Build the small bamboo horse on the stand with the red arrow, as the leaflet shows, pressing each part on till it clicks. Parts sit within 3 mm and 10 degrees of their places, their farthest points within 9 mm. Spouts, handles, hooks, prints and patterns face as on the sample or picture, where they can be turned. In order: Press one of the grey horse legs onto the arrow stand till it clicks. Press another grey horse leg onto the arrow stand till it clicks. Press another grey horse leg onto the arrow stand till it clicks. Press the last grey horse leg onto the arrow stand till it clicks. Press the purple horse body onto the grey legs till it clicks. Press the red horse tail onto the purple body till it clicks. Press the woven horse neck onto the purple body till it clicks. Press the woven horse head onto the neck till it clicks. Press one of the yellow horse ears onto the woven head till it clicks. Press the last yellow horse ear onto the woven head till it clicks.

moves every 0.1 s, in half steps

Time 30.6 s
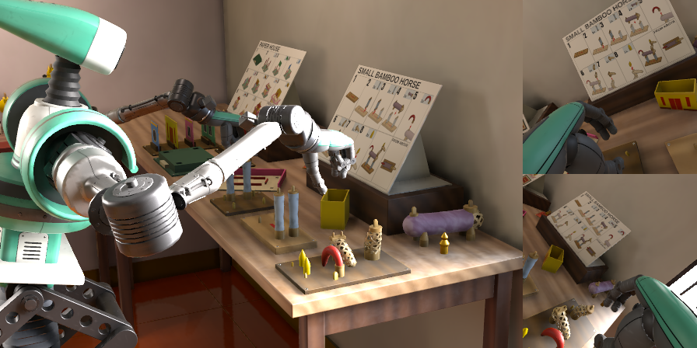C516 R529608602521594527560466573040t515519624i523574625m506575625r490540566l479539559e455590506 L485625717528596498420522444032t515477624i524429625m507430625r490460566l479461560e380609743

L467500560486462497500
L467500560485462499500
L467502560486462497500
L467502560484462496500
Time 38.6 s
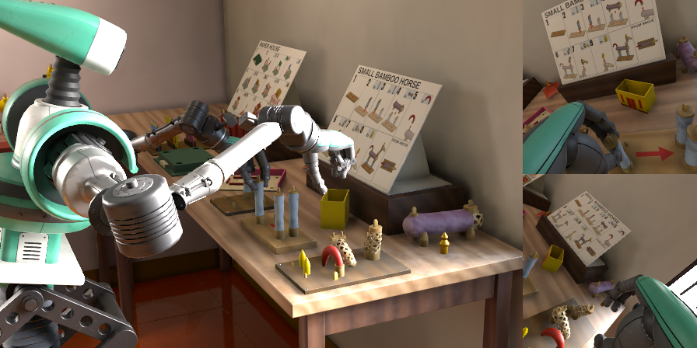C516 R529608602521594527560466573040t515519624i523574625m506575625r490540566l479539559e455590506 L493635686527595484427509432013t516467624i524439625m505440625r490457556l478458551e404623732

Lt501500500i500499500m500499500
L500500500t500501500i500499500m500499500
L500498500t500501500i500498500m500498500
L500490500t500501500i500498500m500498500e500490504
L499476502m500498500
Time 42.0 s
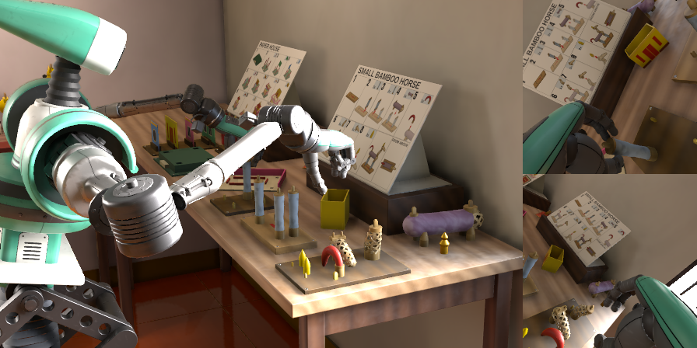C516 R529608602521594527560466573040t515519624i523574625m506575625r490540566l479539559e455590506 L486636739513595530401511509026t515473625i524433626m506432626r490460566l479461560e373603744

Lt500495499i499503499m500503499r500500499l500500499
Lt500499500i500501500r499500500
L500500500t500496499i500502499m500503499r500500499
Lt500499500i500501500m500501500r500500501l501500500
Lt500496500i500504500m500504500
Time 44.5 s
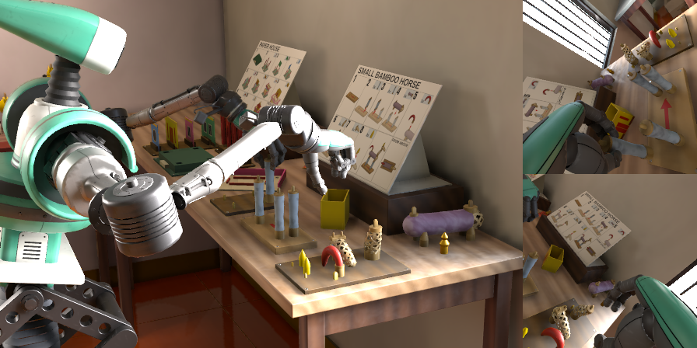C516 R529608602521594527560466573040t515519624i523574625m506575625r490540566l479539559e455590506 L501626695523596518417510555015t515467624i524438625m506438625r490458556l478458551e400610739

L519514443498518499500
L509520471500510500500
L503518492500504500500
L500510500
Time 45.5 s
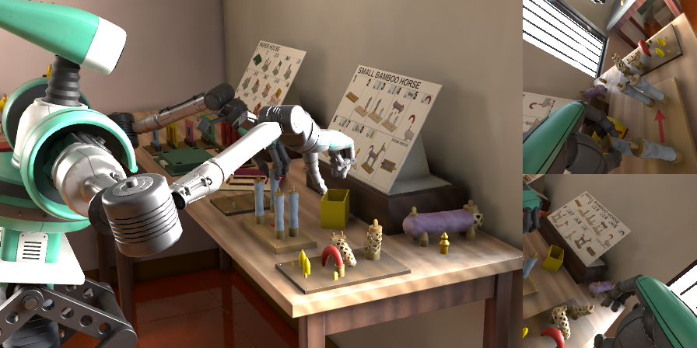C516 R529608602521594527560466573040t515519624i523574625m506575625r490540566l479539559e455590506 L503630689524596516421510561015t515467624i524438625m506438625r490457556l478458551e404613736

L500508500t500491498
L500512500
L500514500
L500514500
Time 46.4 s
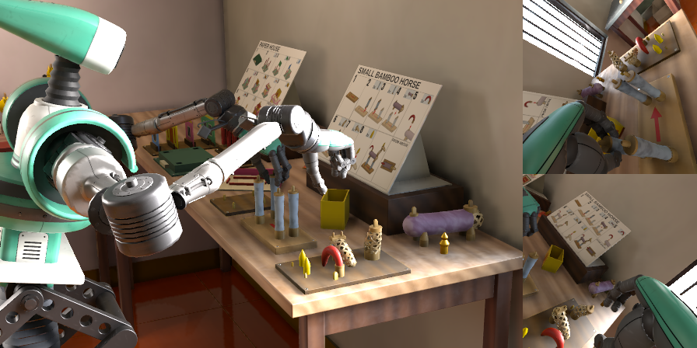C516 R529608602521594527560466573040t515519624i523574625m506575625r490540566l479539559e455590506 L503634689524596516421510561015t515467624i524438625m506438625r490457556l478458551e403614736

L499512502t501479492i498510497m500510496r500500501
L499520502499500502500t502475490i498513496m499512495
L499520502t503475490i498514496m499513495
L500524500i498514495r500500499
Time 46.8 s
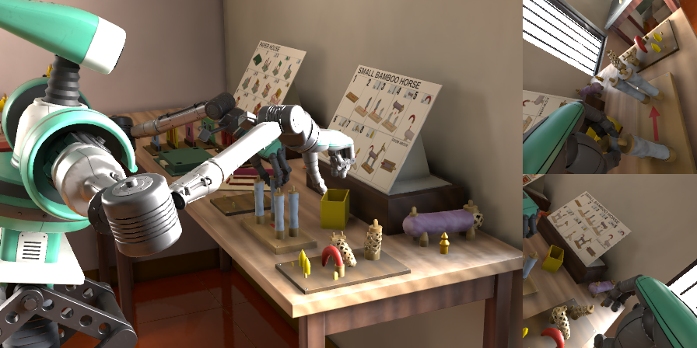C516 R529607602521594527560466573040t515519624i523574625m506575625r490540566l479539559e455590506 L503636689524596516421510561013t514466624i524439625m506438625r490457557l478458552e403615736

L499528502500500504500l501500499
hold
L500526504
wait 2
R503498503t500497500i500504500m500503500 L501518503499500502500
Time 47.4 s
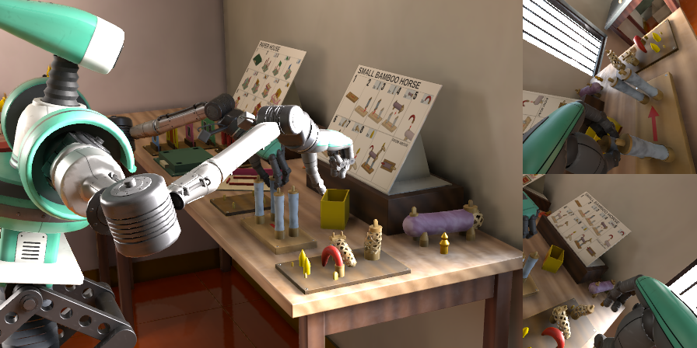C516 R528608602521594527560466573040t515519624i523574625m506575625r490540566l479539559e455590506 L503636689524596516421510561012t513466624i524439625m506438624r490457556l478458551e403615736

R503496503t500491500i500510500m500509500 L499510502
Rt500491500i500510500m500509500 L499502502500500500500
L500496500t503481493i498509497m500509496
Lt501493498i499503499m500503499
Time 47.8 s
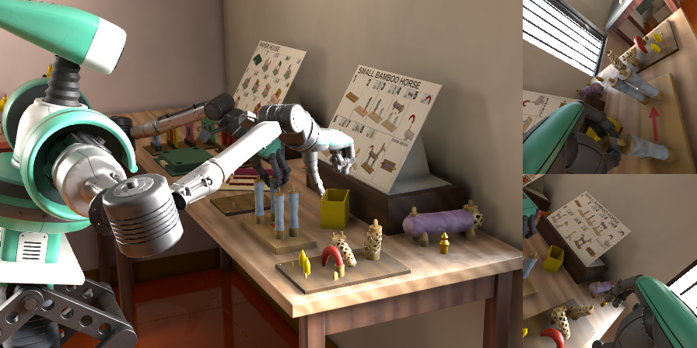C516 R529607602521594527560466573058t515511624i523584625m506584625r490540566l479539559e456590506 L503636689525596516421510561013t514466624i524439625m506438625r490457556l478458551e402615736

Lt499500500i500499500m500499500
L500500500t500501500
L501498498t500501500i500499500m500499500
L501490498t500502500i500498500m500498500
L501476498t500506500i500494500m500494500r500501501l500501501
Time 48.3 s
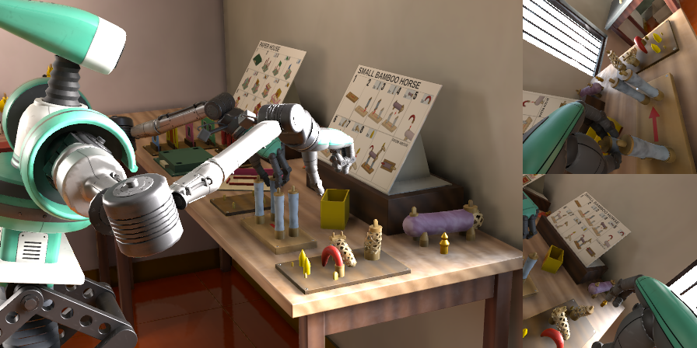C516 R529607602521594527560466573060t515510624i523584625m506584625r490540566l479539559e456590506 L503635689524596516421510561018t514469624i524436625m506436625r490457556l478458551e403615736

L497450501t501508500i500494500m500494500r500501502e509478505
L492432505496498499500t501503500i500499500m500499500r500502506l501502505e507470509
L472418517488490498500t501505500i500496500m500496500r500501504l500501504
L451416533480484497500t500505500i500494500m500495500r500501503l500500504
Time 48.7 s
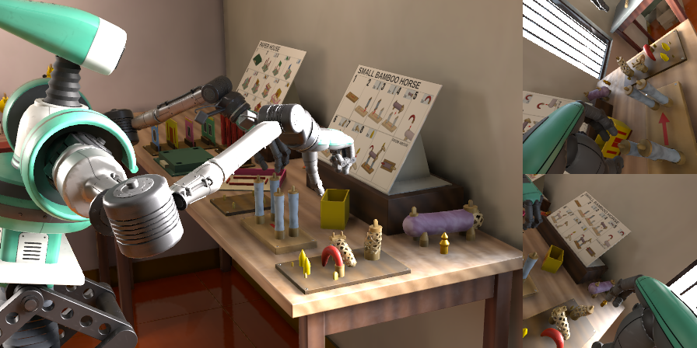C516 R529607602521594527560466573060t515510624i523584625m506584625r490540566l479539559e456590506 L501623690525596513420513558029t515475624i524432625m506431625r490459561l479460555e403610738

L435416544472480494500r500500502l500501504
R498498499 L429422548470478493500t500503500
L426424549470476493500r500500502l501501503
L426424549470476493500r500500502
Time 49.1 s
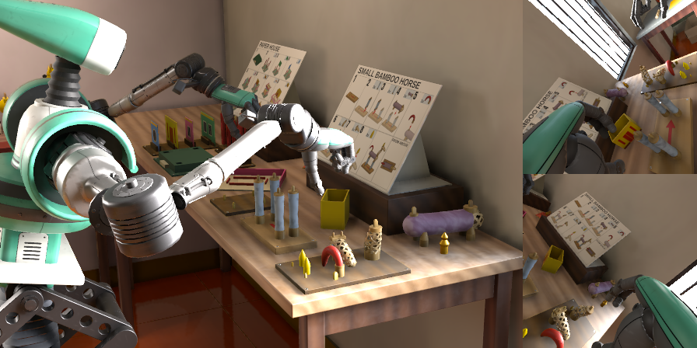C516 R529607602521594527560466573060t515510624i523584625m506584625r490540566l479539559e455590506 L488607699529596499413526542039t514480624i524426625m506426625r490459563l478461559e386605743

L426424549468476494500r500500502
L426424549468476494500r500500502
L426424549468476494500
L428424546470478493500e356382462
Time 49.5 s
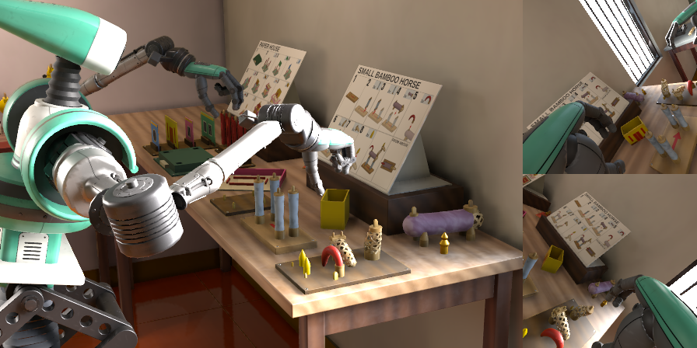C516 R529607602521594527560466573060t515510624i523584625m506584625r490540566l479539559e455590506 L473592708534593484409537520040t515480624i524426625m506426625r490459565l479461560e361591744

L429424546470476493500e368386442
L429424548470476493500
L435432544472478494500
L444444537476482495500
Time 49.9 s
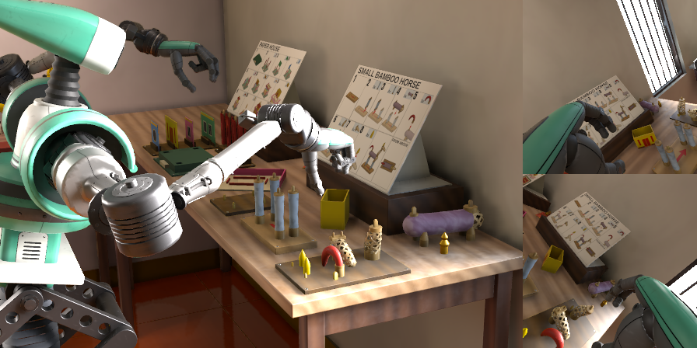C516 R529607602521594527560466573060t515510624i523584625m506584625r490540566l479539559e455590506 L460577717542586472410543497040t515480624i524426625m506426625r490459566l479461560e338574732

L461460526482488497500
L475476516490494498500
L489488507496498500500
hold
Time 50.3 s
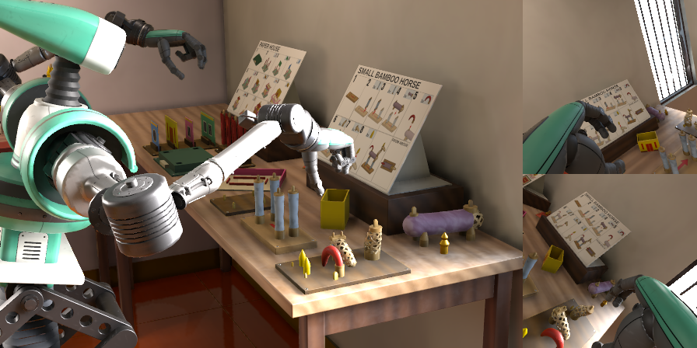C516 R529607602521594527560466573060t515510624i523584625m506584625r490540566l479539559e455590506 L454571721546583468411544488040t515480624i524426625m506426625r490459566l479461560e333573728

hold
L500502500500500500500
L500500500
hold
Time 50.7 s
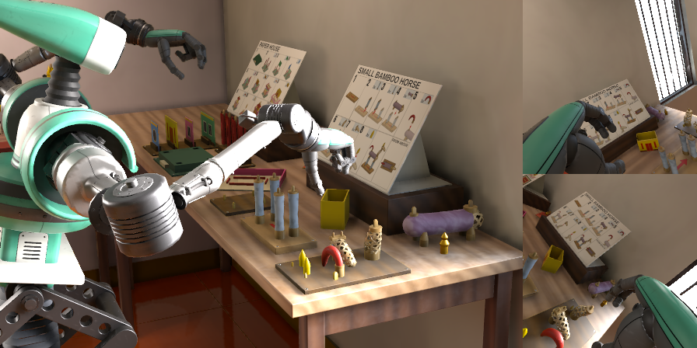C516 R529607602521594527560466573060t515510624i523584625m506584625r490540566l479539559e455590506 L454571721545583468411544488040t515480624i524426625m506426625r490459566l479461560e333573728

hold
R499500502501500503500
R497498509508502507500
R496496518516504514500
R492494527525506524500 L500500500
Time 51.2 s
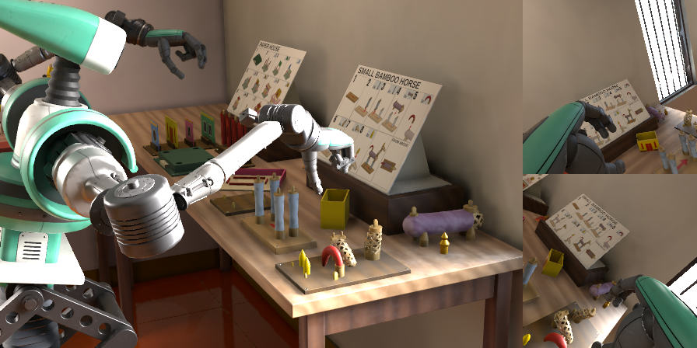C516 R528607604517594531562465570060t515510624i523584625m506584625r490540566l479539559e456591506 L454571721545583468411544488040t515480624i524426625m506426625r490459566l479461560e333573728

R491492535535508532500
R488488543544512542500e511506506
R488480549551514551500e514506509
R491470554558516562500e515510510
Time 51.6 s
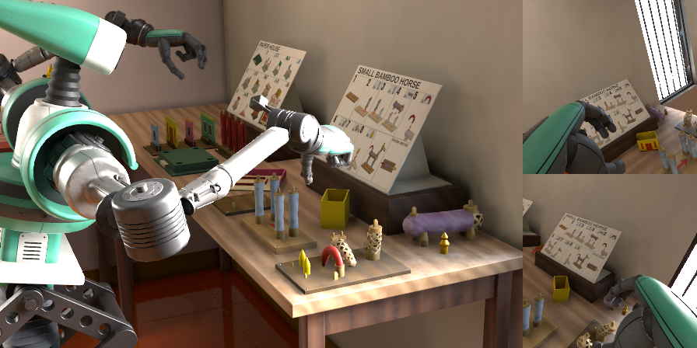C516 R525604613495583556576467555060t515510624i523584625m506584625r490540566l479539559e458593508 L454571721545583468411544488040t515480624i524426625m506426625r490459566l479461560e333573728

R497464554563518570500
R507458551568520581500
R517454547573522591500e522518517
R530450541578524601500e523514519
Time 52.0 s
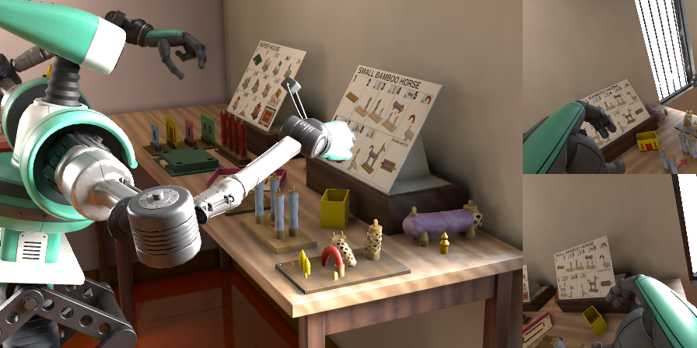C516 R525594625471539587594494534060t515510624i523584625m506584625r490540566l479539559e463596511 L454571721545583468411544488040t515480624i524426625m506426625r490459566l479461560e333573728

R546450532579524610500e523514519
R560456522580524617500e525516524
R576472513581524626500e528516528
R592490504584524631500e526516527
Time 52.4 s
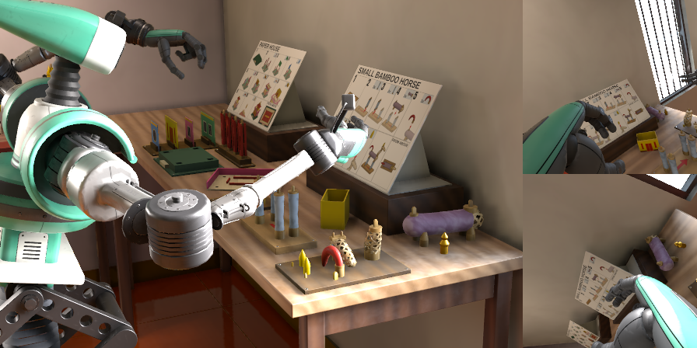C516 R537582630485466593580551532060t515510624i523584625m506584625r490540566l479539559e468599516 L454571721545583468411544488040t515480624i524426625m506426625r490459566l479461560e333573728

R601516497582524635500
R605540492583526638500
R602568491583528639500
R595596491583532639500
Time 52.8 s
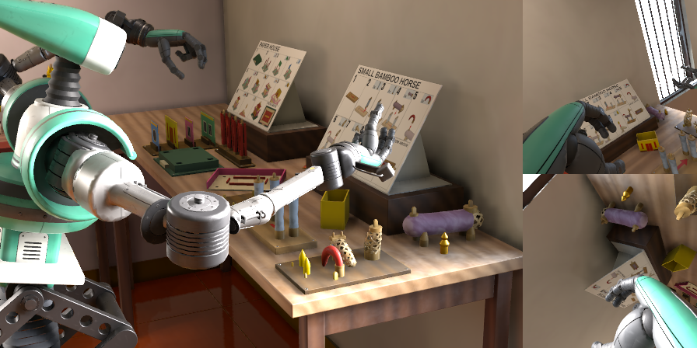C516 R560588628551437558522575562060t515510624i523584625m506584625r490540566l479539559e474602522 L454571721545583468411544488040t515480624i524426625m506426625r490459566l479461560e333573728

R587610490581538637500
R577604492577544625500
R569568498563550600500
R561518503541550573500e539504568
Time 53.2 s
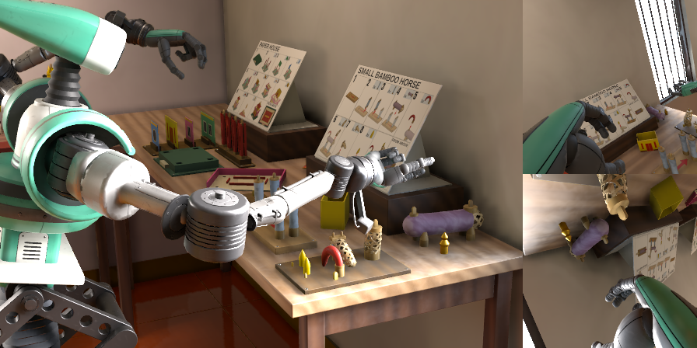C516 R579610625598485512494538592060t515510624i523584625m506584625r490540566l479539559e480603532 L454571721545583468411544488040t515480624i524426625m506426625r490459566l479461560e333573728

R552474511517544553500e538504576
R534460517500530547500e536504582
R516468519495516549500e531500582
R503496516499506559500e523502577
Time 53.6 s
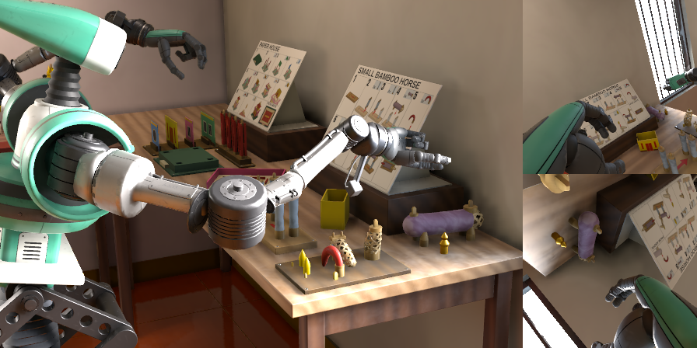C516 R587606627597521489503532595060t515510624i523584625m506584625r490540566l479539559e488604547 L454571721545583468411544488040t515480624i524426625m506426625r490459566l479461560e333573728

R493528508507502569500e517506570
R484552503512502571500e510510559
R478562501518500566500e506512547
R473560505520498561500e502510539
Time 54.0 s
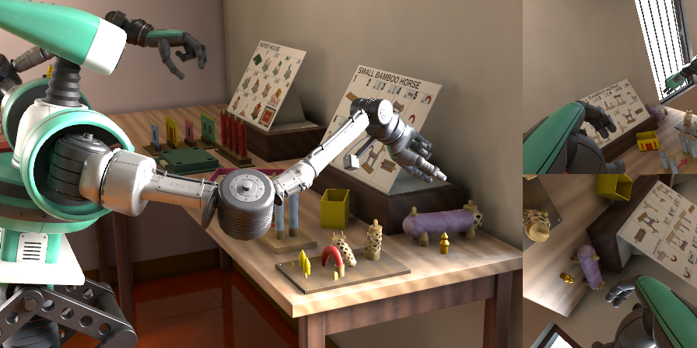C516 R583616628578563492490524597060t515510624i523585625m506584625r490540566l479539559e490605559 L454571721545583468411544488040t515480624i524426625m506426625r490459566l479461560e333573728

R467552507518496554500e502508535
R464542512517494547500e502506530
R467534513514494537500e500506523
R472526513512494530500e501506520
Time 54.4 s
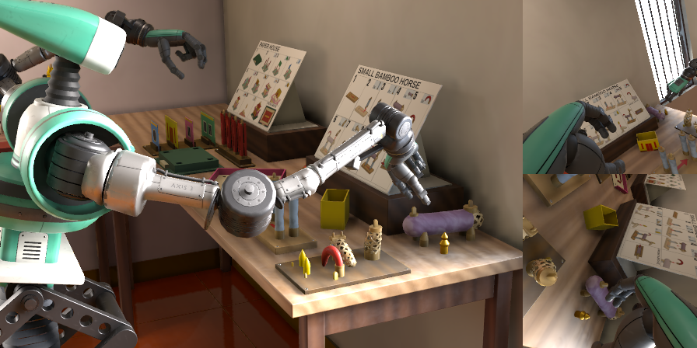C516 R576626631553585504481507598060t515510624i523585625m506584625r490540566l479539559e490607565 L454571721545583468411544488040t515480624i524426625m506426625r490459566l479461560e333573728

R478518509509494522500
R485510505507496515500
hold
hold
